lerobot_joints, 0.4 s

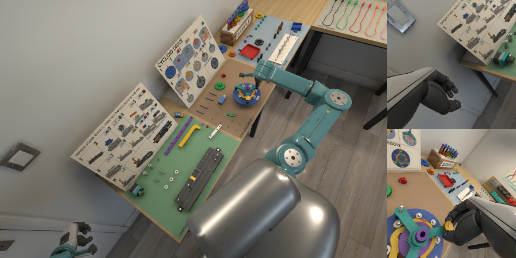R joints 119 108 -101 109 50 -88 79, 347 -661 91, 1 1 -100, 18 -98 0, 17, tips 14 30 124, 24 62 125, 6 62 125. L joints 122 67 -105 104 85 -57 23, 571 318 144, 0 0 -100, -95 30 1, 16, tips 15 -31 125, 24 -63 126, 7 -63 126. Torso joints 208. Base. Camera 156 47 916, 36 -33 -87, -83 -55 -13
{"right_j1.pos": 119.2, "right_j2.pos": 108.5, "right_j3.pos": -101.5, "right_j4.pos": 108.6, "right_j5.pos": 50.4, "right_j6.pos": -88.2, "right_j7.pos": 78.8, "right_grip.pos": 18, "right_thumb_x.pos": 14.3, "right_thumb_y.pos": 29.9, "right_thumb_z.pos": 123.8, "right_index_x.pos": 24.2, "right_index_y.pos": 61.5, "right_index_z.pos": 125.1, "right_middle_x.pos": 6.2, "right_middle_y.pos": 62.1, "right_middle_z.pos": 125.1, "left_j1.pos": 122.4, "left_j2.pos": 66.7, "left_j3.pos": -104.7, "left_j4.pos": 104.2, "left_j5.pos": 84.8, "left_j6.pos": -57.2, "left_j7.pos": 23.0, "left_grip.pos": 17, "left_thumb_x.pos": 15.0, "left_thumb_y.pos": -31.2, "left_thumb_z.pos": 124.8, "left_index_x.pos": 24.4, "left_index_y.pos": -62.7, "left_index_z.pos": 126.0, "left_middle_x.pos": 6.5, "left_middle_y.pos": -62.5, "left_middle_z.pos": 125.5, "t1.pos": 208.5, "forward.pos": 0.0, "left.pos": 0.0, "turn_left.pos": 0.0}

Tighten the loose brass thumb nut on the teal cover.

{"right_j1.pos": 115.5, "right_j2.pos": 90.6, "right_j3.pos": -102.8, "right_j4.pos": 90.7, "right_j5.pos": 59.7, "right_j6.pos": -112.9, "right_j7.pos": 124.0, "right_grip.pos": 2, "right_thumb_x.pos": 15.8, "right_thumb_y.pos": 40.6, "right_thumb_z.pos": 121.0, "right_index_x.pos": 22.8, "right_index_y.pos": 55.0, "right_index_z.pos": 123.2, "right_middle_x.pos": 6.5, "right_middle_y.pos": 55.6, "right_middle_z.pos": 123.0, "left_j1.pos": 122.4, "left_j2.pos": 66.8, "left_j3.pos": -104.8, "left_j4.pos": 104.3, "left_j5.pos": 84.8, "left_j6.pos": -57.2, "left_j7.pos": 23.1, "left_grip.pos": 17, "left_thumb_x.pos": 15.1, "left_thumb_y.pos": -30.6, "left_thumb_z.pos": 124.8, "left_index_x.pos": 24.4, "left_index_y.pos": -62.8, "left_index_z.pos": 125.9, "left_middle_x.pos": 6.5, "left_middle_y.pos": -62.6, "left_middle_z.pos": 125.6, "t1.pos": 208.6, "forward.pos": -0.1, "left.pos": -0.1, "turn_left.pos": 0.0}
